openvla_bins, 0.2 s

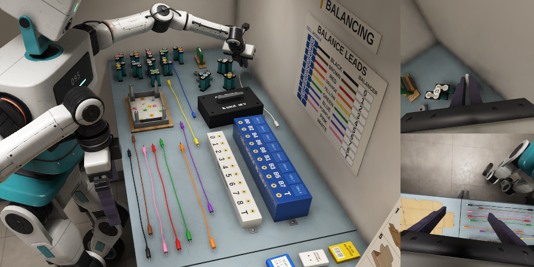R -199 145 949, 8 77 64, -19 -62 77, 128. L 196 -313 1861, 24 26 93, 92 25 -31, 11. Base. Camera 982, 0 -78 -63

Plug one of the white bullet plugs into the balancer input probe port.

128 128 128 128 128 128 255 125 123 124 128 128 128 0 128 128 128
